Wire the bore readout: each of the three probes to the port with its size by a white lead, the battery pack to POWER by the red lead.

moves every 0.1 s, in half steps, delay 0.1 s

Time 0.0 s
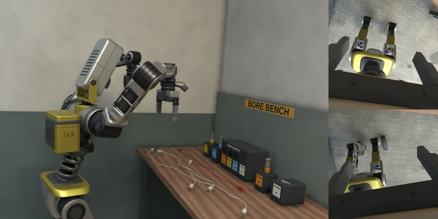C507 R503553592500600499558499418110e483504523 L460539635500600500558500419110e408499684

hold
B501500495
B502500481
B505500463
R501500498 L501500498 B507500447
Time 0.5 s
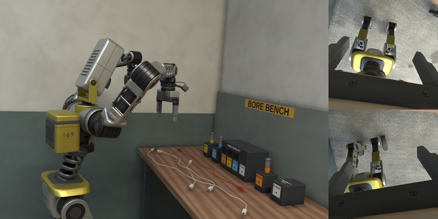C507 R503553588500600499555499416110e482504521 L461539634500600500555500417110e410499684

R501500498 B508499438
B508499434
B508500438
B507500447
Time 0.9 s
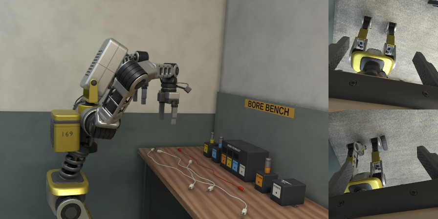C507 R504553571500600499539499408110e471504510 L471539624500600500539500408110e428499683

B505500463
B502500481
B505500495
R499500502 L499500502 B516500501
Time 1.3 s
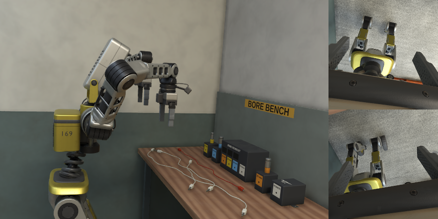C507 R502553563500600500530500405110e462504504 L475539618500600500530500405110e440499680

B530500501
B544500500
B554500500
R502500501 B560500500
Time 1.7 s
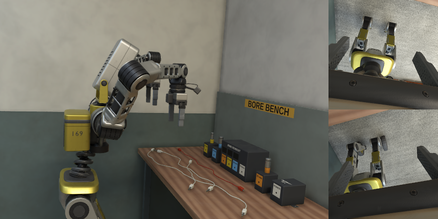C507 R516553568500600499530499405110e473504507 L488539623500600500530500405110e451499684

B562500500
B560500500
B555500500
B546500500
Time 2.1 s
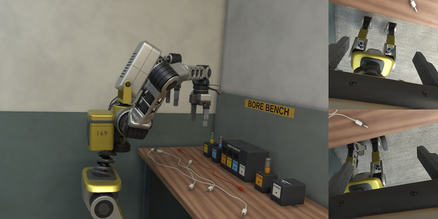C507 R541553576500600499530499405110e497504515 L513539631500600500531500405110e475499692

B534500500
B519500500
hold
hold
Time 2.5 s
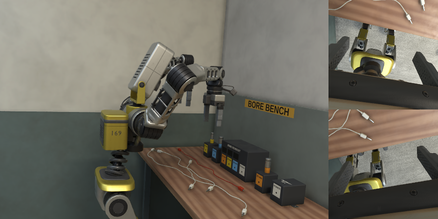C507 R553553580500600499530499405110e512504520 L525540635500600500531500405110e490499696

hold
hold
hold
hold
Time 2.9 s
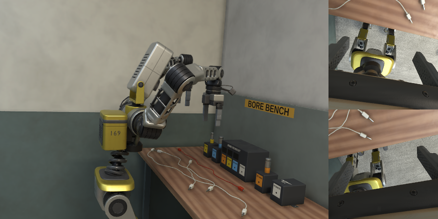C507 R552553579500600499530499405110e512504520 L524539634500600500530500405110e490499696

hold
hold
R503498495502504499500
R508496483504510499500
R512494470506518498500
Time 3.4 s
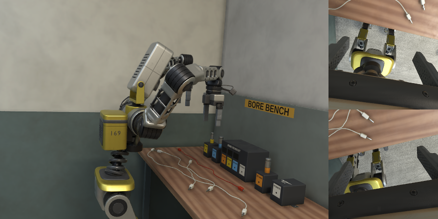C507 R553552579501600500528500404110e512504520 L524539634500600500530500405110e490499696

R517494456510528497500
R522496444512536497500e474530458
R521500434516540498500e470538452
R521506428519544501500e472552445
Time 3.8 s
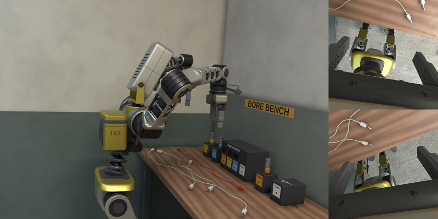C507 R556551569503600507507507401110e508509513 L524539634500600500530500405110e490499696

R521514426522548504500e478564444
R521526426523550508500e483576447
R519538434524548510500
R518552447525544516500
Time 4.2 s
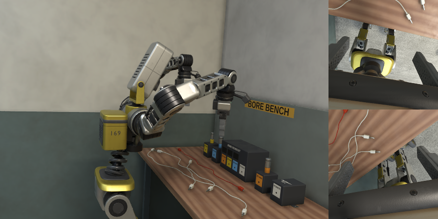C507 R561555553505597523472524407110e503522501 L524539634500600500530500405110e490499696

R519560465524540520500e512596468
R520566484521536523500e523596479
R522568504517530524500e533588491
R523568523515524525500e546586500
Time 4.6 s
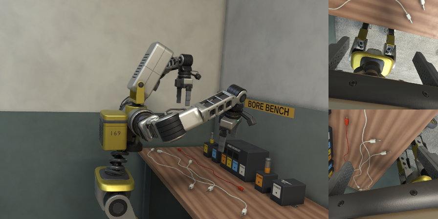C507 R565568547500592539443532424110e505543494 L524539634500600500530500405110e490499696

R521564538511518524500e554580514
R520556550506512523500e560568523 Le498498501
R519548559502508520500e562554530
R518536565499504517500e564542536
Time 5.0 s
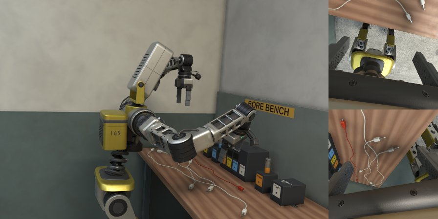C507 R569581555490588547429526434110e516560496 L524539634500600500530500405110e490499696

R513532563496500516500e561530539
R510522557493500510500e551518535
R508516550492500508500e542512532
R505510540493500504500e535504528
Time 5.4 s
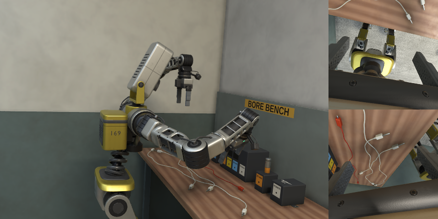C507 R572587568481588543426516434110e529567504 L524539634500600500531500405110e490499696

R504508530495500504500e524502520
R501504518496500501500
R500502508
hold
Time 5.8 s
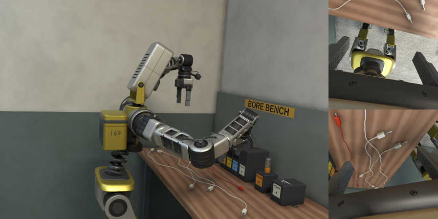C507 R573588574479589540426512434110e535567508 L524539634500600500530500405110e490499696

hold
R501500502500500500460 L502504506500498500460
R507506509495504495460 L503520534501486496460
R514512519487508491460 L509538568502472493460
R516516527482510488460 L510550597504460491464
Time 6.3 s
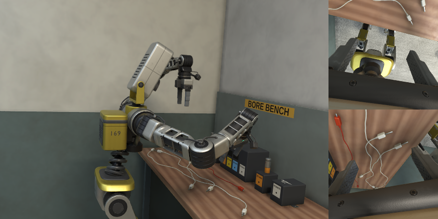C507 R574589575480590539426512434078e535568509 L525541637501600500534500406072e489499699

R519520530480510489467 L513556606506456490500e455520571
R521522530480512489500 L512560611507456490500e454522565
R522522533480512487500 L510562611508458492500e457530562
R522524535478512488500 L511562613509460493500e461538561
